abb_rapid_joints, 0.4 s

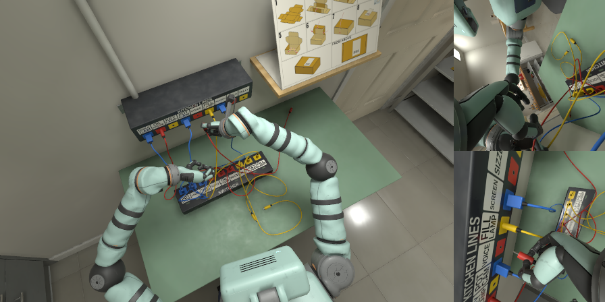R joints 127 53 -65 71 -110 91 -35, 689 -52 1148, 61 75 -24, 4 -34 -94, 1, tips 16 30 89, 15 48 91, 5 38 53. L joints 112 57 -53 86 -63 69 56, 573 -12 1118, 56 -66 -50, 77 64 0, 13, tips 14 -21 90, 14 -57 91, 5 -37 62. Torso joints 106. Base. Camera 250 38 1806, 43 -17 -88, -43 -90 -3
T_ROB_R: MoveAbsJ [126.7,52.8,-65.0,71.4,-110.2,91.2,-34.6], vmax, fine, tool0;
T_ROB_R: g_MoveTo 0.5;
T_ROB_R: Set_thumb [16.1,29.8,89.3];
T_ROB_R: Set_index [15.3,48.1,91.5];
T_ROB_R: Set_middle [5.3,37.8,52.7];
T_ROB_L: MoveAbsJ [111.6,56.6,-52.7,86.1,-63.2,68.7,56.5], vmax, fine, tool0;
T_ROB_L: g_MoveTo 13.2;
T_ROB_L: Set_thumb [14.0,-21.4,90.4];
T_ROB_L: Set_index [14.2,-57.4,91.5];
T_ROB_L: Set_middle [5.5,-37.0,62.2];
Set_torso [105.9];
Set_base [0.0,0.0,0.0];

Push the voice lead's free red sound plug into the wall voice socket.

T_ROB_R: MoveAbsJ [126.2,51.9,-65.2,69.2,-110.4,90.1,-35.9], vmax, fine, tool0;
T_ROB_R: g_MoveTo 0.0;
T_ROB_R: Set_thumb [16.1,41.9,83.7];
T_ROB_R: Set_index [17.8,34.7,84.0];
T_ROB_R: Set_middle [5.3,37.8,52.2];
T_ROB_L: MoveAbsJ [111.6,56.6,-52.7,86.2,-63.3,68.3,56.7], vmax, fine, tool0;
T_ROB_L: g_MoveTo 12.9;
T_ROB_L: Set_thumb [14.1,-21.4,90.4];
T_ROB_L: Set_index [14.1,-57.0,91.5];
T_ROB_L: Set_middle [5.5,-37.0,62.3];
Set_base [0.1,-0.1,0.0];
